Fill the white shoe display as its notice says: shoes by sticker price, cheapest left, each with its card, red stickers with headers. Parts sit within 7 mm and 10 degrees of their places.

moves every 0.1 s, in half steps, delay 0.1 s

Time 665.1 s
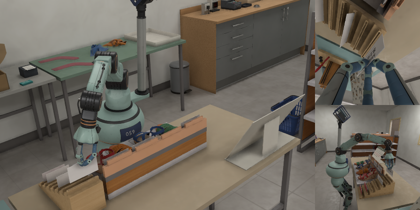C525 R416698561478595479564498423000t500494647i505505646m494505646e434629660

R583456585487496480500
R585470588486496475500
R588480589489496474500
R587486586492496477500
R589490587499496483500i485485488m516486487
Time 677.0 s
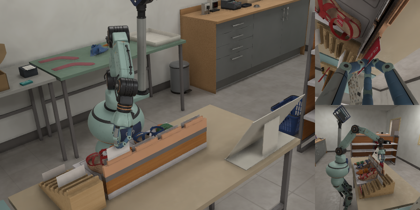C525 R447701590478596480563498422000t500492646i505504646m494504646e448608682

R500512500
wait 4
Rt500508496i490494494m510494494
Rt500501500i499500500m501500500
Rt500498500i502501500m498501500
Rt500496499i503502499m497502499
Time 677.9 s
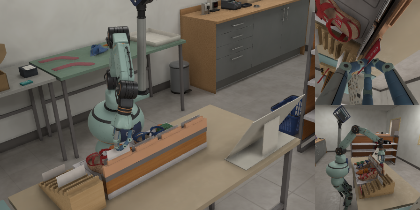C525 R447703590478596480563498422000t500491647i506505647m494505646e448609681

Rt500492499i508504499m493503499
Rt500491500m493503500
Rt500495501i506502501
Rt500499500m497501501
R500488500
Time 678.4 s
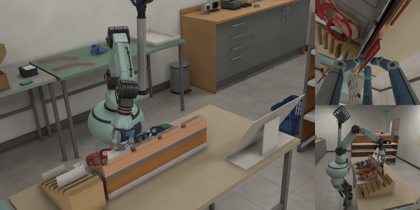C525 R447703590478596480563498422018t500482647i514509646m486509646e448609681

R500466500
R489460503
R468472509
R440492518495500494500
R414512525491498487500
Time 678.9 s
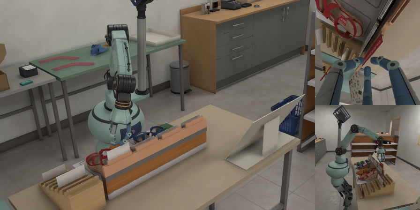C525 R444697591478596480563498422018t500483646i515508647m485509647e446607684

R397528532487496481500
R390536534485496481500
R392540533486496485500
R395544531492498493500
R395546531
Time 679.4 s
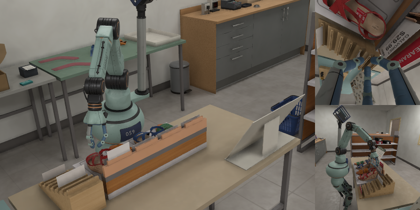C525 R417704599493595468564480426018t500482646i515508647m485509647e435600692

R395548531500500506500
R397550530505502512500
R400550529510502515500
R400554527513502519500
R402558527515504519500
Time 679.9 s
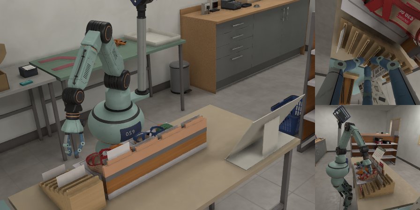C525 R386719608486595472564487425018t500482646i515508647m485509647e422605686

R411558526514504515500
R425556522510502509500
R447548516
R472536509501500504500
R489522503
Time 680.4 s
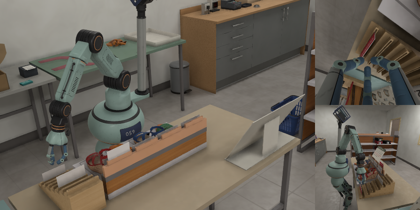C525 R366733614478595480563499423018t500482646i515508647m485509647e412613678

hold
hold
hold
hold
hold
R500520500
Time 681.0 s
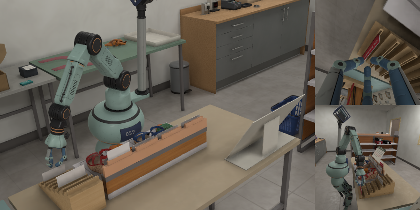C525 R365735615476595480564500423018t500482646i515508647m485509647e412613678

R500538500t500504500i495497500m504498500
R500538500
R499528502t500504501i495497500m504497500
R500514500t500504501i495497500m504497500
Rt500505500i495497500m504497500
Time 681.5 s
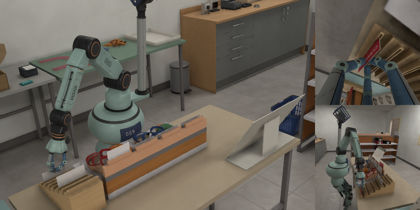C525 R365742615476595480563500423010t500486647i510506647m488507647e410617674

Rt500506500i495497500m505497500
Rt500501499i498499499m505497499
Rt500502499i497498498m502499499
Rt500508495i490493493m509495494
Rt500515492i483490488m516491489
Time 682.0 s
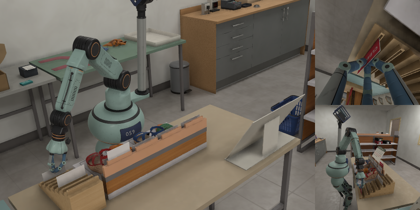C525 R365743615476595480563500423002t500489647i507504647m493504647e410617674

Rt500518490i479487484m520489485
Rt500516491m519489486
Ri480488485
hold
hold
R500476500
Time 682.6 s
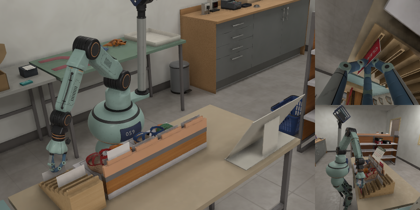C525 R365743615476595480563500423000t500492646i505503646m494504646e410617674

R502448501
R517424505
R536414511
R561414518499500498500
R584422525497500495500
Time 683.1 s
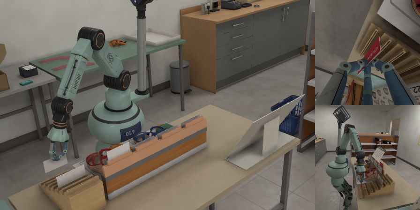C525 R370726616477595480564499423000t500492646i505503646m494504646e416609682

R598436529496498493500
R606448529495498490500
R610458530495498488500
R613462533494498484500
R615466534495498482500
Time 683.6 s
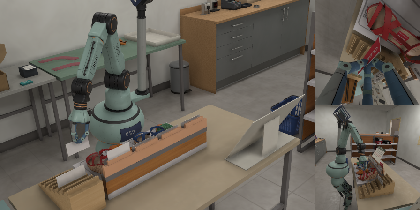C525 R399710624484595474564490424000t500492646i505503646m494504646e431596701

R613470533495496482500
R616476532497496482500
R618478533499498483500
R618480533502498486500
R621480534504498487500
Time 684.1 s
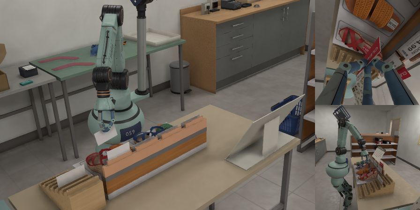C525 R430703633498596471563478426000t500492646i505503646m494504646e439591719

R619482533503498488500
R619484533501498488500
R619486533503498490500
R619486533506498493500
R622486532506500500500
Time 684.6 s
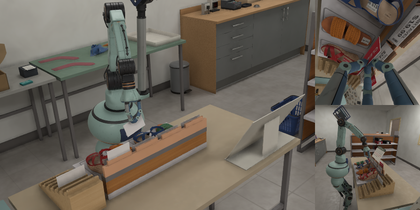C525 R463698643506596473563475426000t500492646i505503646m494504646e440589728

R622488532506500508500
R624490532506500514500
R626490533507502519500
R622490532506504521500
R626492533505502524500
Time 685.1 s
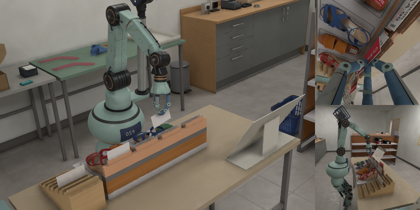C525 R495694652493597478564488424000t500492646i505503646m494504646e446591722

R624496532504502522500
R621500534501502517500
R608504530501502511500
R590510527501500504500
R561514518
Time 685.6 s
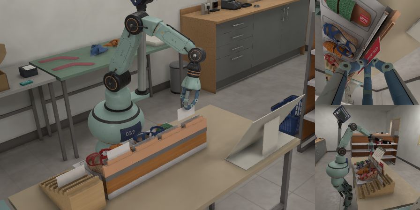C525 R528694661476595481563501423000t500492646i505503646m494504646e473602711

R533516510
R512510501
hold
R500500500
hold
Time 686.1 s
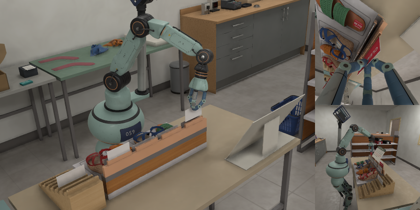C525 R533696662476595481564500423000t500492646i505503646m494504646e476604710

hold
hold
R500508500498502499500
R501514502
R501520502
R499524502
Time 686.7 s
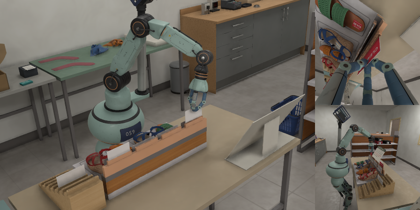C525 R533698662476595480563499422000t500492646i505503646m494504646e477604710

R500524500
R500520500
R500514500
hold
hold
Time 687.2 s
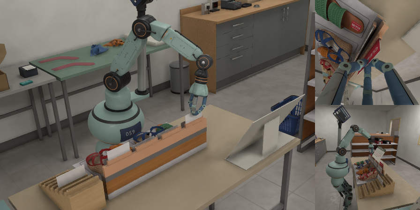C525 R533704662476595480563499422000t500492646i505503646m494504646e478605710

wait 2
Rt500508496i489494493m510494494
Rt500501500i499500500m501500500
Rt500498500i502501500m498501500
Rt500496500i503502500m497502500
Rt500492499i508504499m493503499
Rt500491499i508504500m493503500
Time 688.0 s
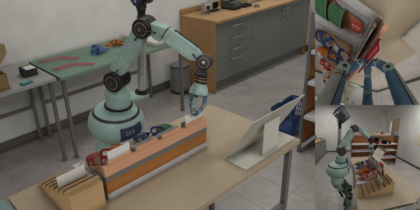C525 R533704662477595480563499422004t500489647i507505647m492505646e478605710

Rt500496500
hold
R500484500
R499458502
R486442511500500494500t500488500i511506500m489506500
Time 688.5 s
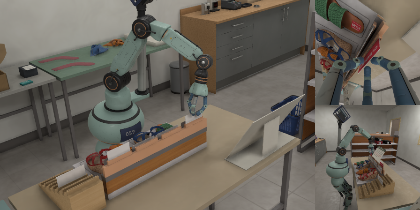C525 R533702662477595480563499422019t500482647i515509647m485508646e478605710

R466440523503498484500t500476500i521512500m479512500
R440448541504498474500t500467500i529517500m471517500
R416462559504498464500t500464500i533519500m467519500
R408476565506496460500t500462500i534519500m466520500
R413486562507496462500t500472500i527515499m472516500
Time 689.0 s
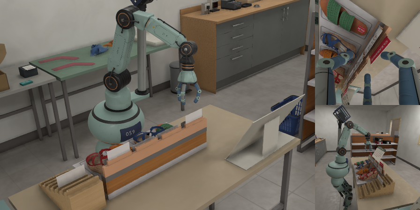C525 R521689671496598482563488423086t500447647i544526648m457525647e454592721

R431494549505498470500t500484499m484510499
R455498531503498482500t500494499
R477500516503500490500
hold
R499500502
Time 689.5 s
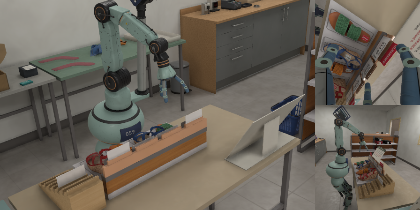C525 R506687683521597485560475424142t500418647i571541647m430541647e429588737

hold
R500500500
hold
hold
hold
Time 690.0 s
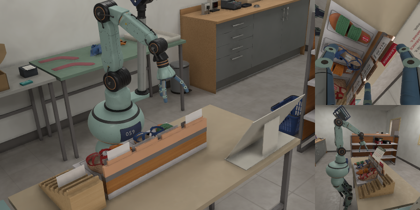C525 R506687683520597485560476424142t500418647i571541647m430541647e429588737

hold
hold
hold
hold
hold
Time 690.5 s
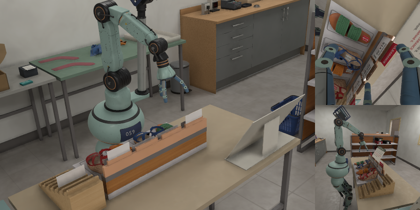C525 R506687683520597485560476424142t500418647i571541647m430541647e429588737

done
